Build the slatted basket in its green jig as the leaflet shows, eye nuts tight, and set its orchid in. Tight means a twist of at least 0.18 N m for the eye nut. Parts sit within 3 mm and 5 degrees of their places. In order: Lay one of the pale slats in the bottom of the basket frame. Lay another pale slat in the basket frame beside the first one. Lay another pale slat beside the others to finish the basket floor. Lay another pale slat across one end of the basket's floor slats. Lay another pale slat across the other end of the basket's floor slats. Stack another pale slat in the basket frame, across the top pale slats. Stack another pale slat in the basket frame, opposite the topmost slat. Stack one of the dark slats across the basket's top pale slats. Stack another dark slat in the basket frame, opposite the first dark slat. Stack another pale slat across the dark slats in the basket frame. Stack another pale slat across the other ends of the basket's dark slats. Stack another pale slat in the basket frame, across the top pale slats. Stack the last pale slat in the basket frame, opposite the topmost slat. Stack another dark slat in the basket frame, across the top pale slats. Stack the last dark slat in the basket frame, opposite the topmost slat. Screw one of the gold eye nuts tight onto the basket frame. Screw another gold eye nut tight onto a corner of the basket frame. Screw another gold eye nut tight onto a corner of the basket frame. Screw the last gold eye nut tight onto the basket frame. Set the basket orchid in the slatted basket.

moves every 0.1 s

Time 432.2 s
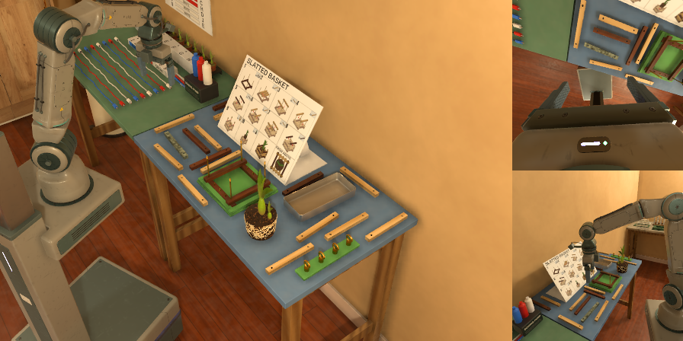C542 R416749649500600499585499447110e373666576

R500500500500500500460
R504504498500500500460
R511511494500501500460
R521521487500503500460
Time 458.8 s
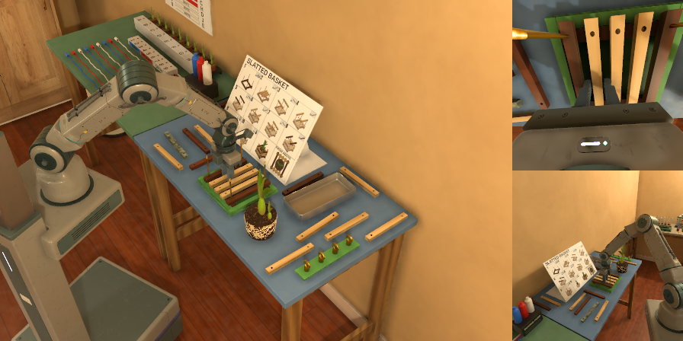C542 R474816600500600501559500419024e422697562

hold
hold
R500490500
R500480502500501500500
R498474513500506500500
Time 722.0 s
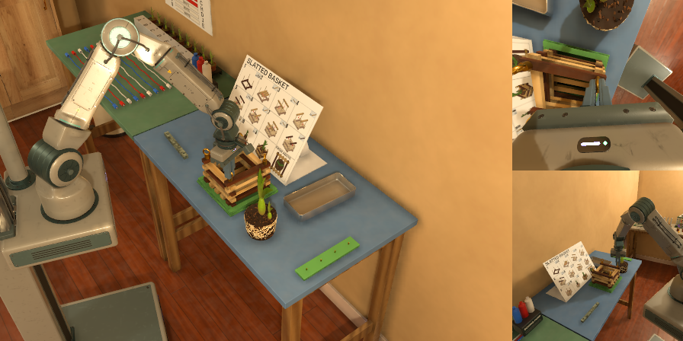C542 R477789571499600501432500426005e411675584

R500501499500558500500
R500501499500550500500e496513519
R500501500500539500537
R500501500500523500500
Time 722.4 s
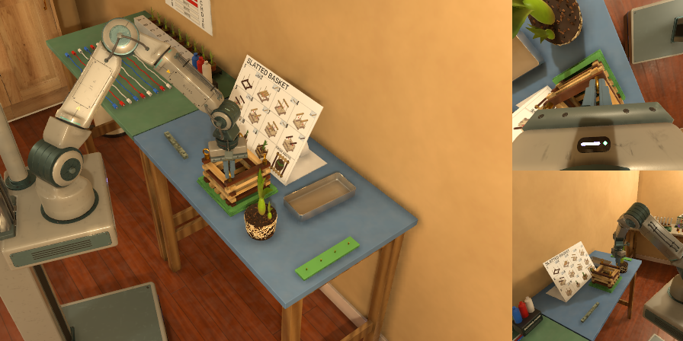C542 R477789572499600501401499488013e409680591

R500501499
hold
R500500500500497500500
R500500500500484500500
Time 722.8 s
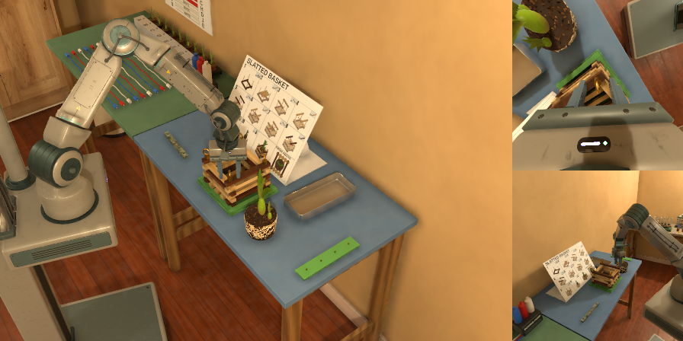C542 R477789571499600501400499495042e409680592

R500500500500468500500
R500500499500453500500e503489484
R500499500500444500500
R500500500500440500500
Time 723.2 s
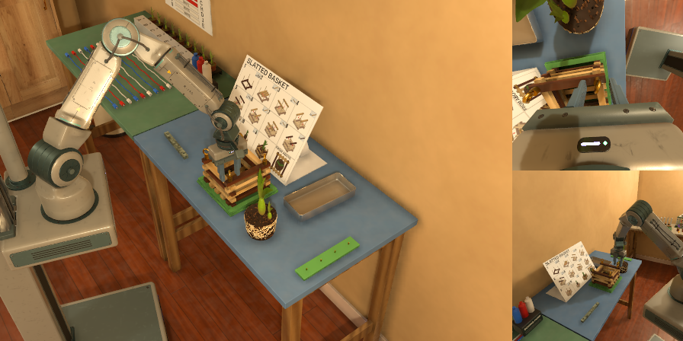C542 R477789571499600501420500440042e410676586

R500500499500439500500
R500500499500439500500e505490479
R500499500500439500500
R500499501500439500500
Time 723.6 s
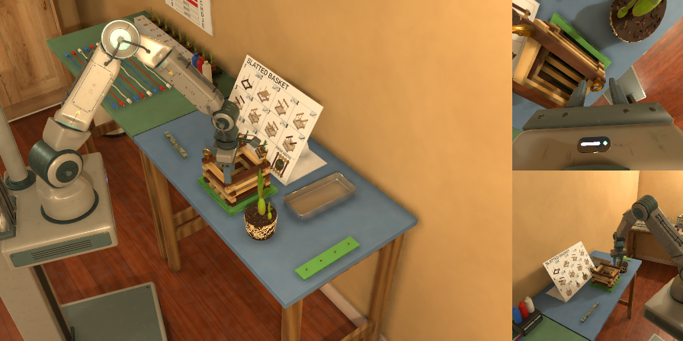C542 R477789571499600501493501400042e413672577

R500499500500439500500
R500500499500439500500e505495481
R500500500500440500500
R500500500500447500500
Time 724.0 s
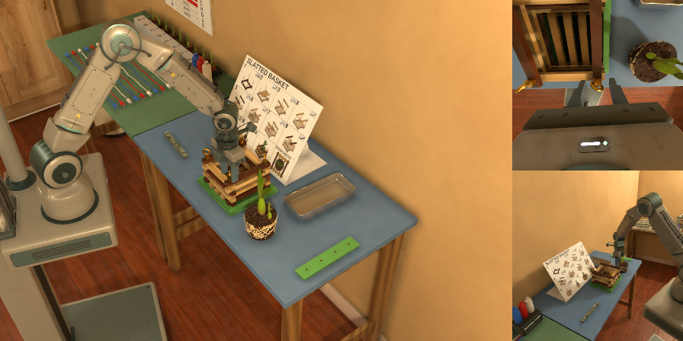C542 R477789571499600501571501430042e415669568

R501499500500457500460
R500499500500475500460
R500500501500491500475
R500500500500499500500
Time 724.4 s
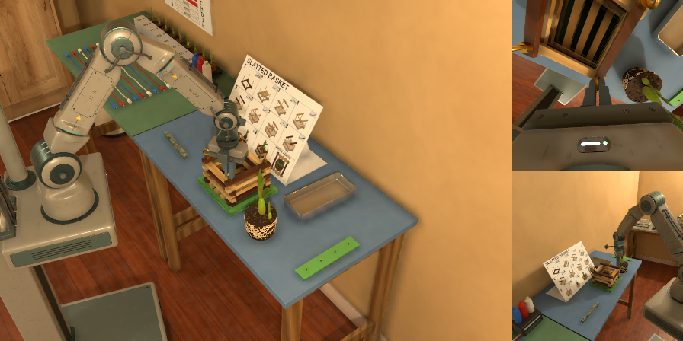C542 R478788571499600501593501464005e416669564

hold
hold
R500500500500516500500
R500500500500532500500
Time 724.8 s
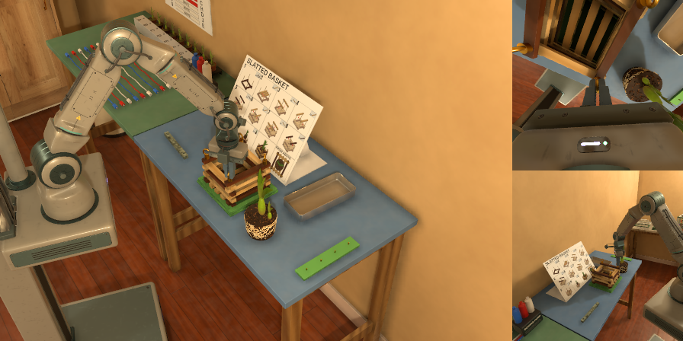C542 R478788571499600501590501457005e416669565

R500500500500543500500
R500500500500547500500e496504518
R499500500500549500500
R499500500500549500500
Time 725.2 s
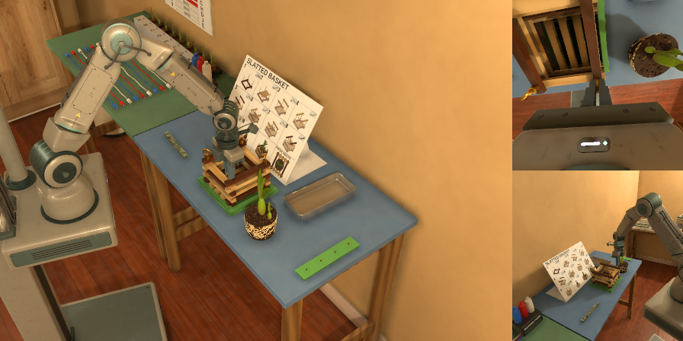C542 R478788571499600501547501412005e414670571

R499500500500549500500
R500501500500549500500
R500501500500550500500e496508520
R500501500500549500500
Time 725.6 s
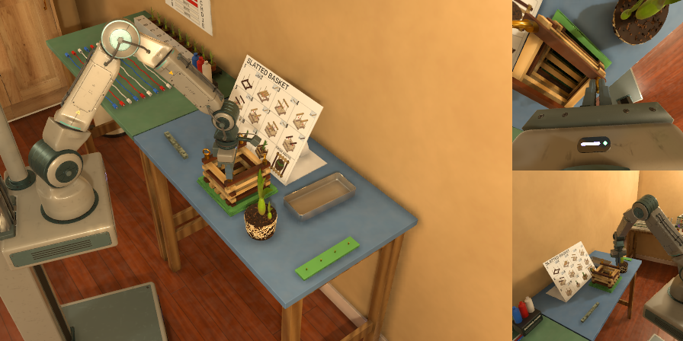C542 R478789571499600501479501402005e412672578

R500501500500545500500
R500501500500540500500
R500501500500538500500
R500501500500537500500e496509515
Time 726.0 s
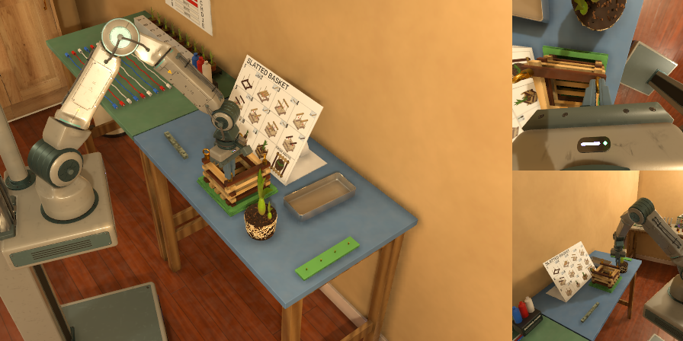C542 R477789571499600501433500426005e411675584

R500501500500537500500
R500501500500537500500
R500501500500537500500
R500501500500537500500
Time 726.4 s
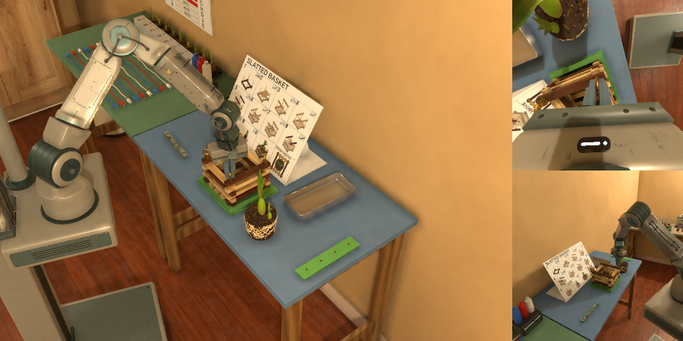C542 R477789571499600501403499475005e409679590

R500501501500537500500e497511515
R500501501500536500500
R500501500500528500500
R500501500500519500500
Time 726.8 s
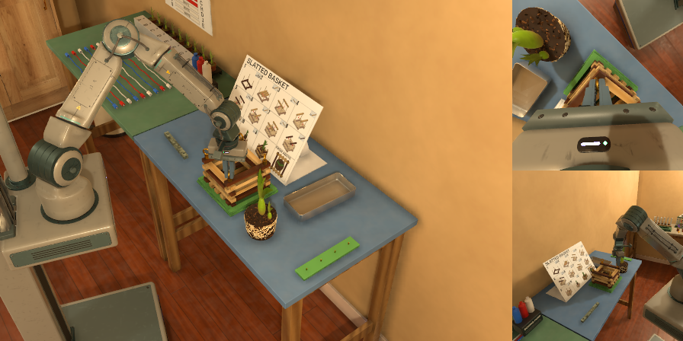C542 R477789571499600501402499521006e408683595

R500501500500514500500
R500501500500514500500
R500501500500514500500
R500500500500499500500
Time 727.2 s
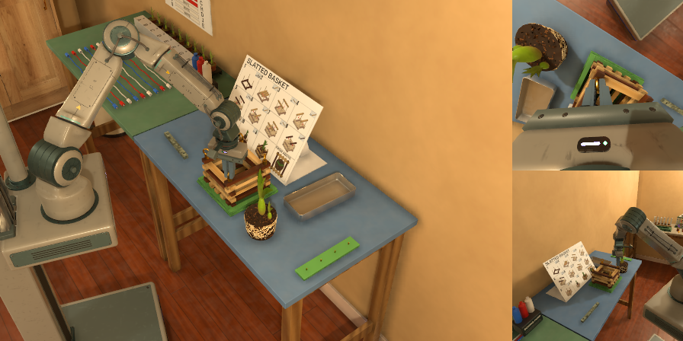C542 R477789571499600501408499539007e408684596

hold
hold
R500500500500501500500
hold
R500500500500501500520
